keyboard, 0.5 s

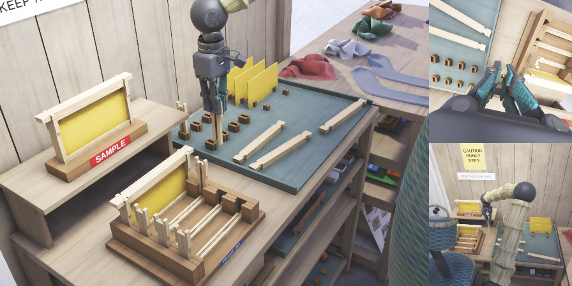R -26 513 964, 0 100 0, -60 0 -80, 10. Base. Camera 1614, -3 55 84, 100 5 0

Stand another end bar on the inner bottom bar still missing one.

> d3 f9 s116 x10
